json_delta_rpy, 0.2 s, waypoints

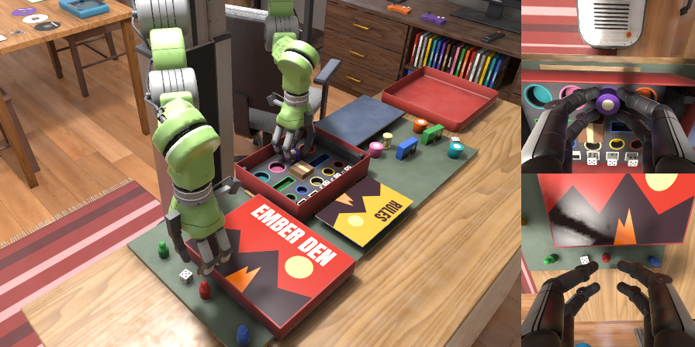R 523 -438 928, 0 0 -100, 100 -1 0, 26, tips 18 -21 146, 18 21 147, -18 21 147, -18 -21 147. L 354 -6 850, 0 -1 -100, 1 100 -1, 23, tips 19 19 146, 18 -20 146, -18 -20 146, -18 19 146. Base. Camera 969 -731 1546, -55 54 -63, 70 71 0

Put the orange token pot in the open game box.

{"right": {"grip": 0.21, "thumb": {"thumb_x": 0.0, "thumb_y": -0.2, "thumb_z": 0.0}, "index": {"index_x": 0.0, "index_y": 0.4, "index_z": 0.2}, "middle": {"middle_x": 0.0, "middle_y": 0.3, "middle_z": 0.1}, "ring": {"ring_x": 0.0, "ring_y": -0.4, "ring_z": 0.3}}, "left": {"grip": 0.28, "thumb": {"thumb_x": 0.0, "thumb_y": 6.2, "thumb_z": 1.0}, "index": {"index_x": 0.0, "index_y": -5.6, "index_z": 1.0}, "middle": {"middle_x": 0.0, "middle_y": -5.6, "middle_z": 1.0}, "ring": {"ring_x": 0.0, "ring_y": 5.5, "ring_z": 1.0}}, "base": {"forward": 0.1, "left": 0.0, "turn_left": 0.0}}
